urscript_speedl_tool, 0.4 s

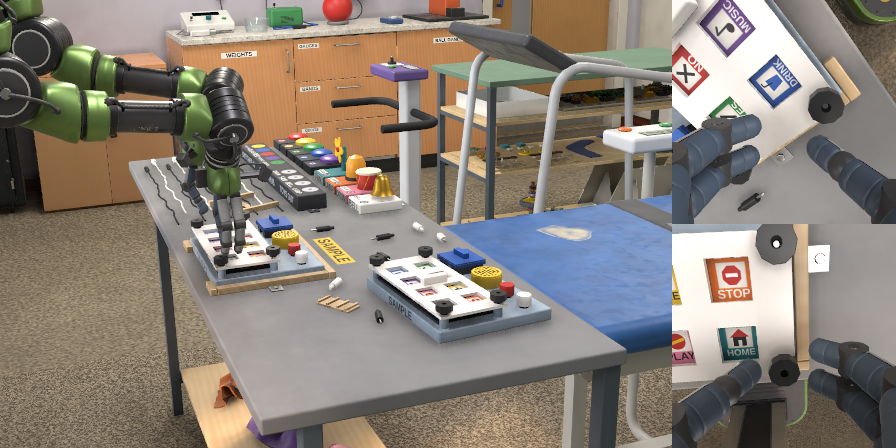R -204 501 1501, 2 100 -5, 35 -5 -93, 31, tips 0 -24 146, 12 25 147, -12 24 147. L -259 501 1727, 11 99 -1, -88 10 46, 31, tips 0 24 145, 12 -24 147, -12 -24 146. Base. Camera 1387, -1 30 95, 100 3 0

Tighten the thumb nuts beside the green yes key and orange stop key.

speedl(in_tool([0.023, 0.007, -0.002, -0.03, 0.20, -1.71]), a=5) # right
rq_move(193) # right
set_thumb([0.000, 0.000, 0.000]) # right
set_index([0.000, 0.000, 0.000]) # right
set_middle([0.000, 0.000, 0.000]) # right
speedl(in_tool([-0.016, -0.023, 0.000, 0.05, -0.11, -1.63]), a=5) # left
rq_move(192) # left
set_thumb([0.000, 0.000, 0.000]) # left
set_index([0.000, 0.000, 0.000]) # left
set_middle([0.000, 0.000, 0.000]) # left
set_base([0.001, 0.000, 0.000])
